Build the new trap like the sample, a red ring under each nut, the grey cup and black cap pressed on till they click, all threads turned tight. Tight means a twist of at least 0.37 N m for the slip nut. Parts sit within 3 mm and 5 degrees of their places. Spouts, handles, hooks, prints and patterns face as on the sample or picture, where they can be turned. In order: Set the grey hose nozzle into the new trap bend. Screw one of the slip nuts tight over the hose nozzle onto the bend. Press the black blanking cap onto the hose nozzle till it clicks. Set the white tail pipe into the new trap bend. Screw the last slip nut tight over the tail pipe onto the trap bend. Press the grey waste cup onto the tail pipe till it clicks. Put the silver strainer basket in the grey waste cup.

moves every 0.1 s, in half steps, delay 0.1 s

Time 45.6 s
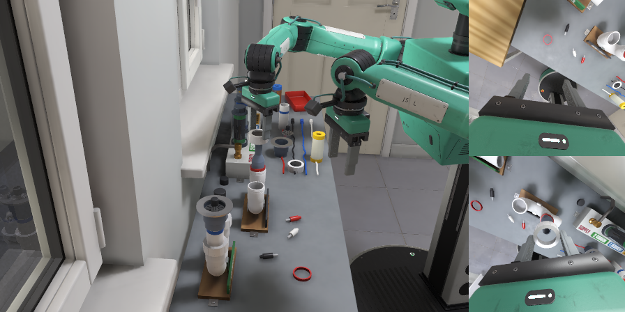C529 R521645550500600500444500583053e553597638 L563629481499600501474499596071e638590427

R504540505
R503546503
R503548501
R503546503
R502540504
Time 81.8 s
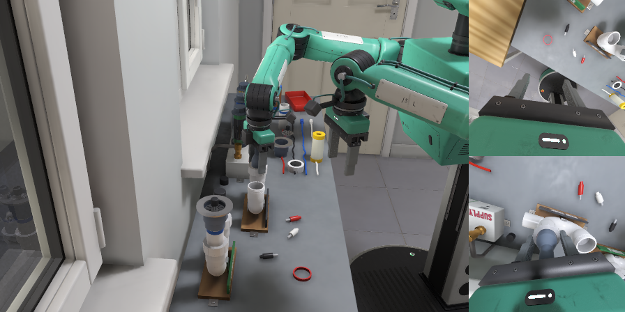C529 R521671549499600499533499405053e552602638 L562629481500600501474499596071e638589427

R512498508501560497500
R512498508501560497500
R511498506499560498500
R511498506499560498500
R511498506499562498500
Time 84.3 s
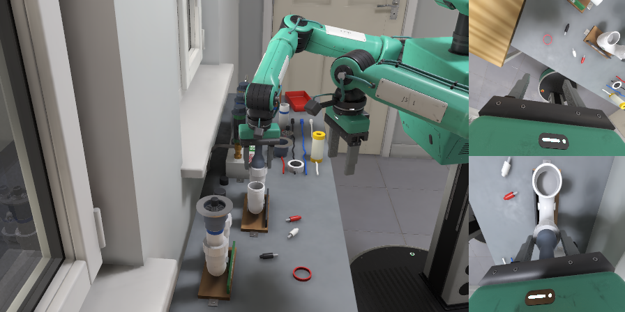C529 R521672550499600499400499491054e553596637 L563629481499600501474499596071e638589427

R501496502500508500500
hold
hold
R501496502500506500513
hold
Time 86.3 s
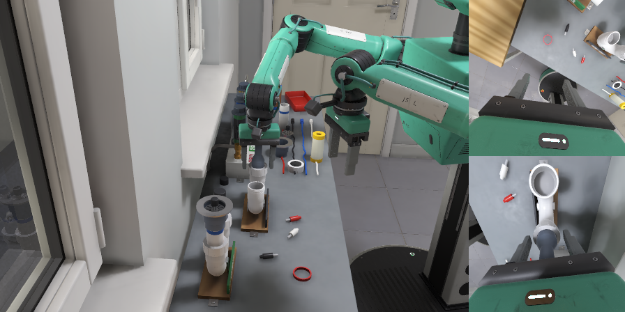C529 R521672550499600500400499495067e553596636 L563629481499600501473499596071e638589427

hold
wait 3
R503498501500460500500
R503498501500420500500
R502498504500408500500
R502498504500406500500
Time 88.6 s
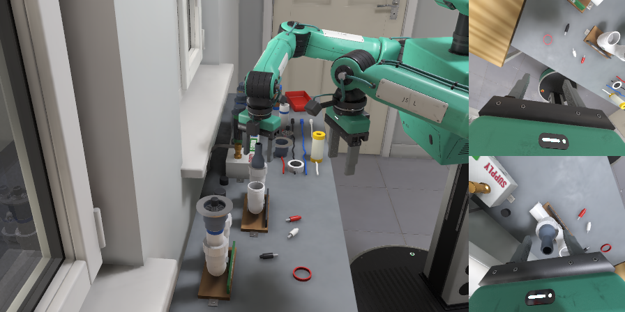C529 R521660550500600500584500445067e552601638 L563629481499600501473499596071e638590427

R497412508
R492440523502492504500
R484468539502482506505
R473488561503474507500e502494542
R467502576504468509500e503498555
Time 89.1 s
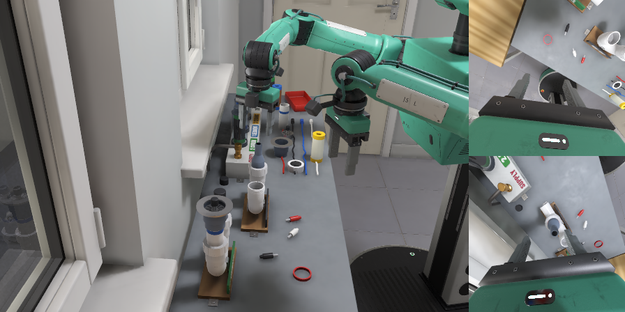C529 R518644556497600501589503454072e554592642 L563629481499600501474499596071e638590427

R464510580504466509500e505502559
R464518575504466509500e503512555
R468532565504470509500
R473552555504476509500
R480576536503486507500
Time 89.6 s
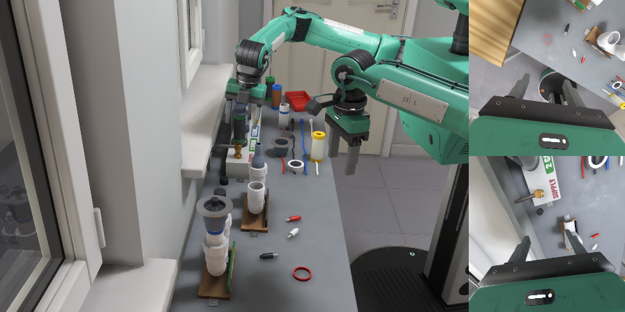C529 R508650575487599502598513483072e555594658 L563629481499600501473499596071e638590427

R487594521
R493604509502500504500
R493604505500502504500
R496598502500500504500
R497590503
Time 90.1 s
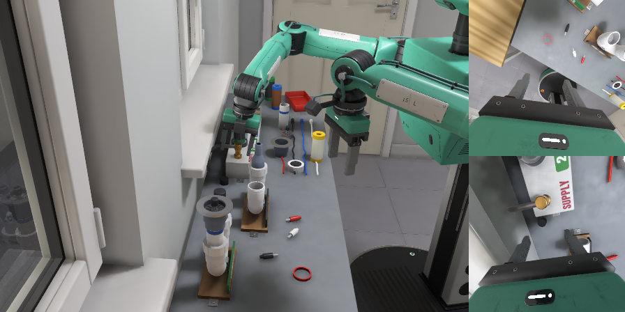C529 R504677579483598503598517486072e553606661 L563629481499600501473499596071e638590427

R497568503499500503500
R499544503
R501520502
Re498496490
hold
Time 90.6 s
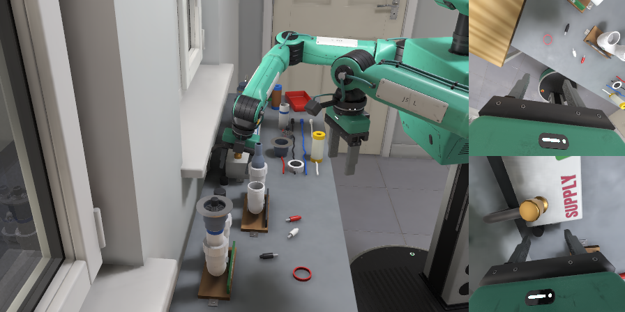C529 R504691579482598503597518486072e552615660 L563629481499600501473499596071e638590427

hold
hold
R501498502
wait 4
R492512501501500502500
R485526500
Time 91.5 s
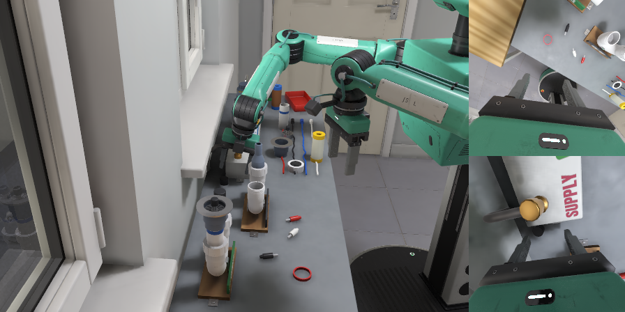C529 R504691579482598503597519486072e552614660 L563629481499600501474499596071e638590428

R482534499499500498500
R485534500498502496500
R494532500498502494500
R503528501498500490488
R507516501497500488500
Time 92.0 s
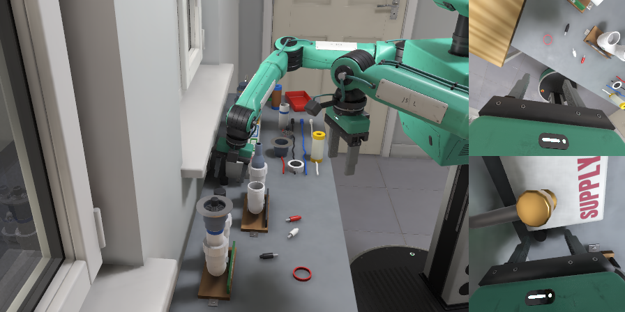C529 R499700579484599503598516485072e552619656 L563629481499600501474499596071e638590428

R509504501497500488500
R511500500498500490500
R511500500498500490478
R513500501498500490500
R515500500498500490500
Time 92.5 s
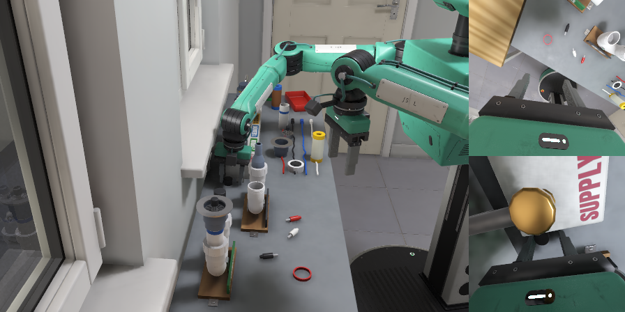C529 R502702578495600501599505486039e551623655 L563629481499600501474499596071e638590427

R512500502
hold
hold
R501498502
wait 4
R499498503500500500496
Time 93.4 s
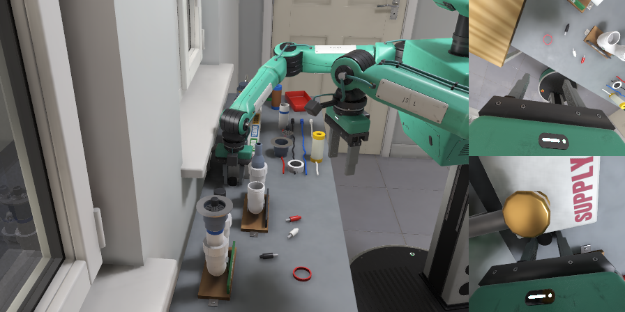C529 R504703578500600500599500486038e552623655 L563629481499600501473499596071e638590427

R495498504500500500477
hold
hold
hold
R505498502
R513488501
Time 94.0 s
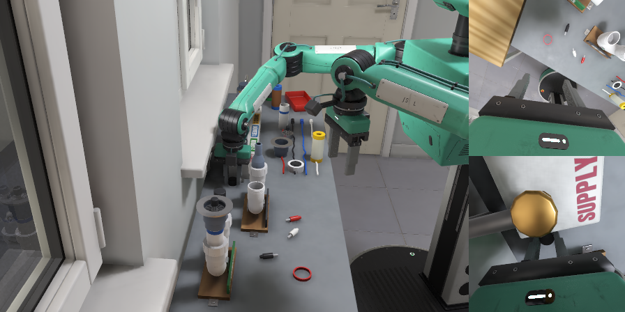C529 R503703578500600500599500486028e551624655 L563629481499600501474499596071e638590428

R522474500
R528456499
R525438498
R517422499
R509406501
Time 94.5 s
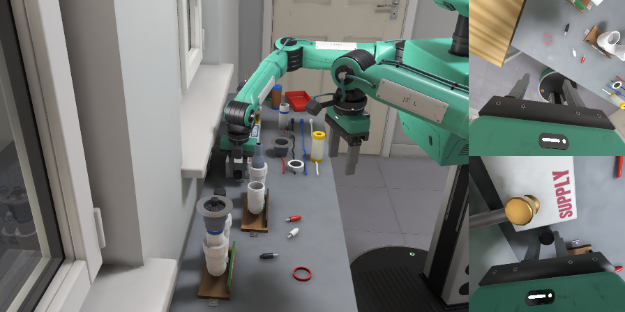C529 R508694578499600500599501486028e552619658 L563629481499600501474499596071e638590427

R504398500
R506398500
R506396500
R506396500
R510396492501500497500e505450485
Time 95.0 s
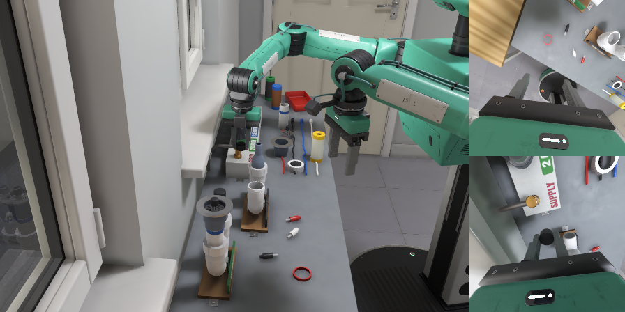C529 R509667578499600500599501486028e553606660 L563629481499600501474499596071e638590428

R513402479501498497500e505450474
R522420454500490500500
R531444433500482500500
R536462418500478500500
R538478413500480500500
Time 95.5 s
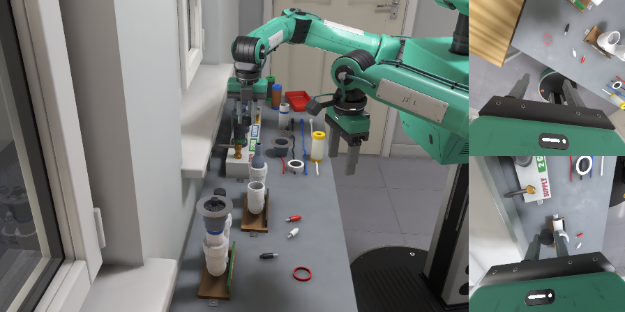C529 R514644568500600500600500493028e554594652 L563629481499600501473499596071e638590427

R532492426500482500500
R524504447498486501500
R515518472
R507526491498498501500
R504518498
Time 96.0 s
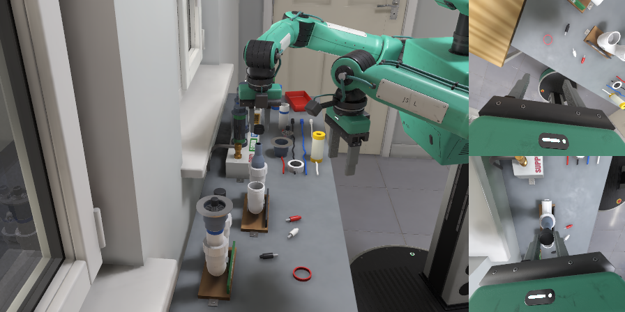C529 R521643550500600500600500507028e554594638 L563629481499600501473499596071e638590427

hold
hold
hold
hold
hold
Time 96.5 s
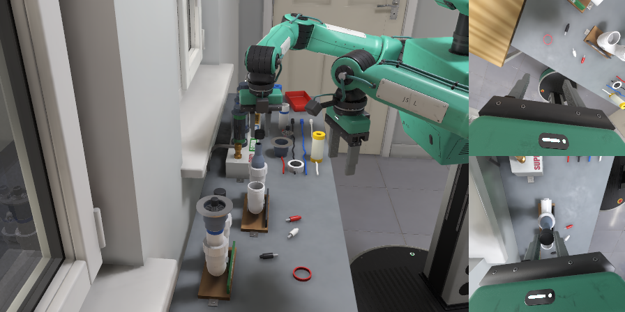C529 R521645550500600500600500508028e553595638 L563629481499600501473499596071e638590427

hold
R501510502
R500522500
R501526502
R501522502
R502520504
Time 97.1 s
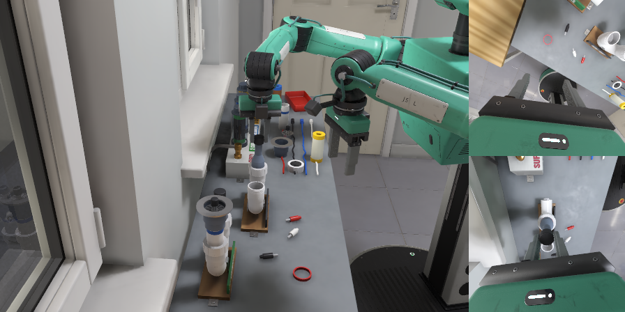C529 R521650549500600500600500508028e553597637 L563629481499600501473499596071e638590427

R503518503
R503518501
R501516502
R502510504
R502512504
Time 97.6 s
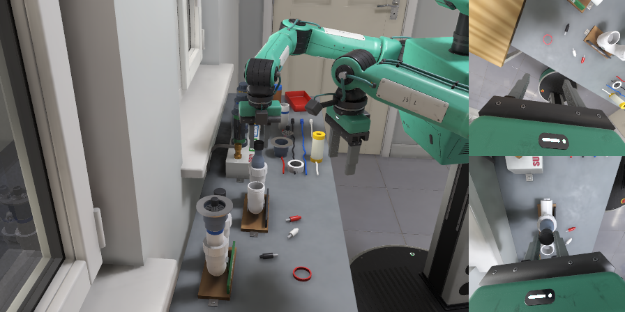C529 R521654549500600500600500507028e552599638 L563629481499600501474499596071e638589427

hold
hold
R501520502
R501526502
hold
R502526504
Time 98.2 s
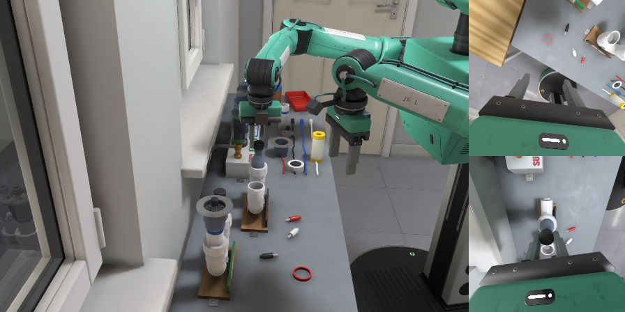C529 R521654549500600500600500507028e552599638 L563629481499600501474499596071e638590427

hold
hold
R502514504
R501504502500500500517
R501502502
hold
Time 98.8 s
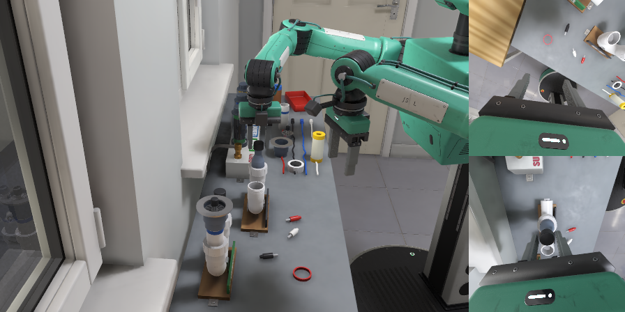C529 R521655549500600501600500507045e552599637 L563629481500600501473499596071e638590428

hold
hold
hold
hold
R502478504
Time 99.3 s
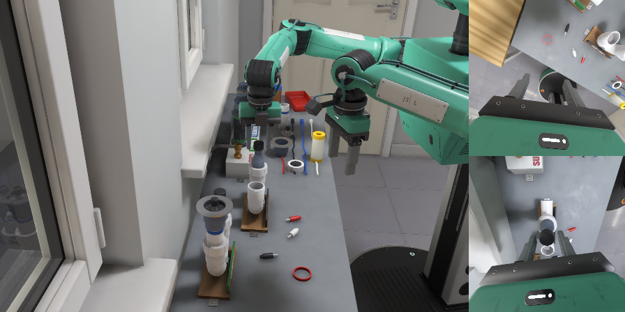C529 R521655549500600500600500507045e552599638 L563629481499600501473499596071e638590427

R504458505
R507450517e506472508
R509454533500496500515
R514474555500484500500
R519496572499474498500
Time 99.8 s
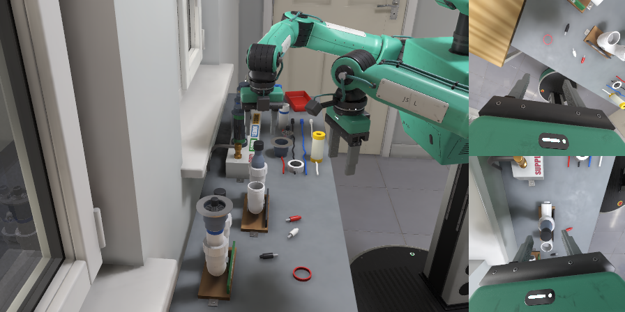C529 R522645554499600500599501510060e554594641 L563629481499600501473499596071e638589427

R522508590499470498500
R526512604500470500500
R530512609502468499500
R530512609501468497500
R529512607499468498500e531514597
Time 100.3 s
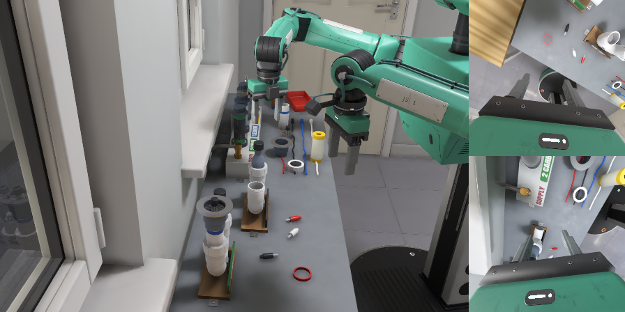C529 R529647580499600500592501539060e556596667 L563629481499600501474499596071e638589427

R529512607500468500500
R529510607502468499500
R527512608501468497500
R527512608499470498500
R527512608500470500500e562518587
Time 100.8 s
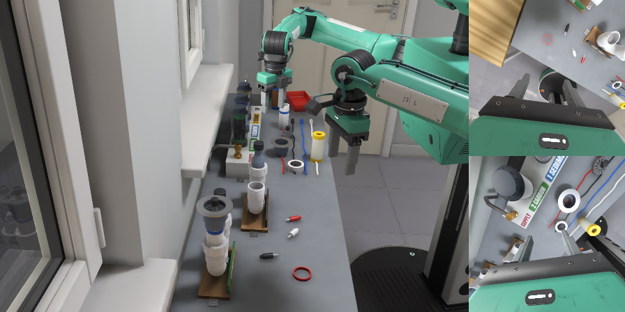C529 R536651610500600500576501565060e568601694 L563629481499600501474499596071e638590427

R528510605502468499500
R528510605502468499500
R528512605500468500500
R528512605499468498500
R528512605501468497500
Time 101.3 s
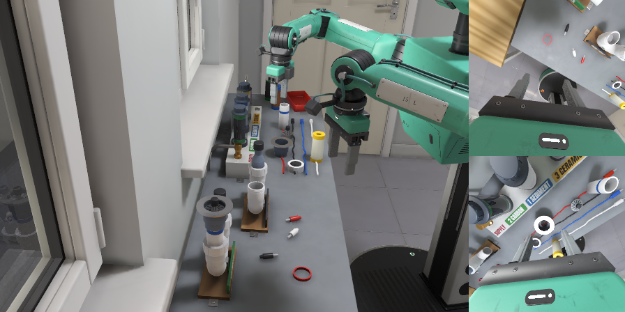C529 R543654640499600500553501585060e588608718 L563629481499600501473499596071e638589427

R526512606500468500500
R526510606500468500500
R528510605500470500500
R527512601500468500500
R526514595502468499500
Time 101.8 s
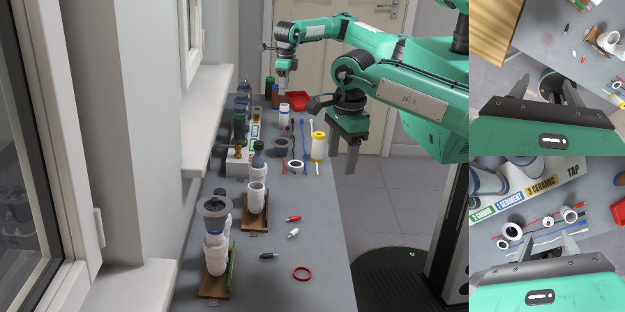C529 R550658669500600499525501597060e614615734 L563629481499600501474499596071e638589427

R520520574503476501500
R514530549500486500500
R507538523
R503536507
R503522501
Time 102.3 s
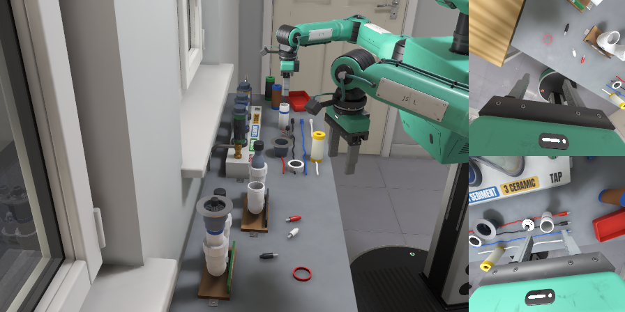C529 R553666684500600499510501600060e629618738 L563629481499600501473499596071e638589427

hold
hold
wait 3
R503498497
R502498495
hold
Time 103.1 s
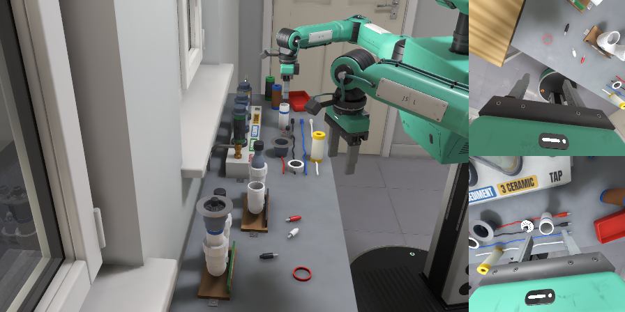C529 R554668684500600499510501599060e630618738 L563629481499600501474499596071e638589427

hold
hold
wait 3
R500516500503500501500
R498538501
R499556503
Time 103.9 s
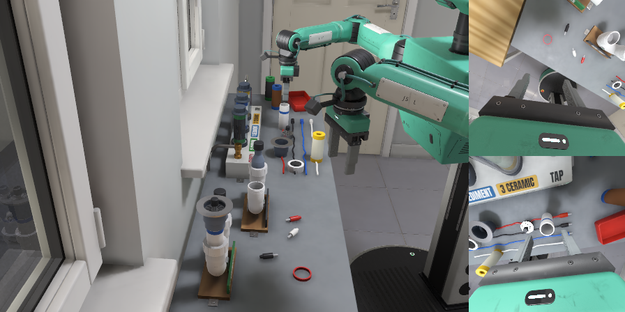C529 R553671684500600500510500599060e629618738 L563629481499600501473499596071e638589427

R501564502
R503556501
R502540499
R502520499
hold
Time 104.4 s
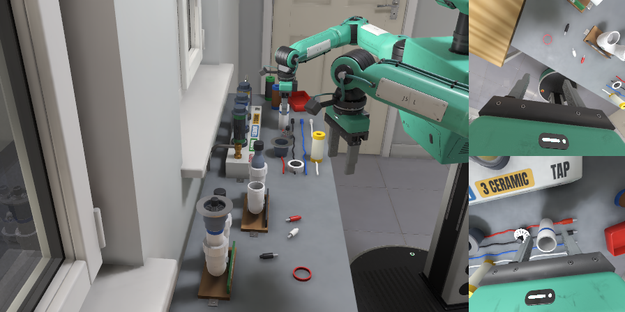C529 R553685684500600501510499599060e628619738 L563629481499600501473499596071e638589427

R502498499
hold
R502498499500500500463
hold
hold
hold
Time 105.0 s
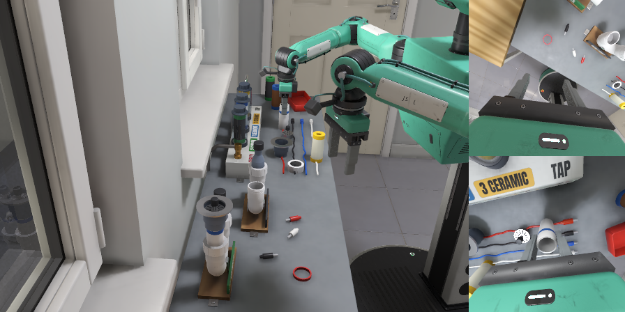C529 R553686684500600500510500599037e628619738 L563629481499600501473499596071e638589427

R502494499
R502478499
R501458497
R499434483
R494418464
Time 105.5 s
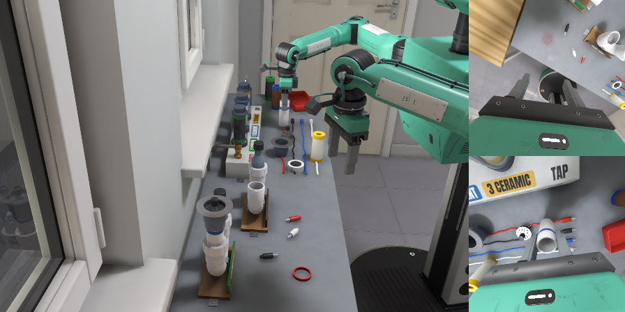C529 R553679683500600500510500599037e629619738 L563629481499600501473499596071e638589427

R487426438500496500500
R483442416500494500500e423478476 Le500500500
R480456404500494500500
R479460403500496500500
R480466400500496500500
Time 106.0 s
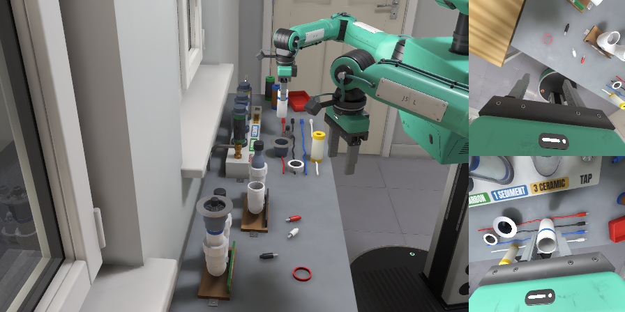C529 R548663663500600501506499600037e613615733 L563629481500600501474499596071e638589427

R480466400500494500500
R480464400e414468444
R480464400498496501500
R481464402500494500500
R479464403500494500500
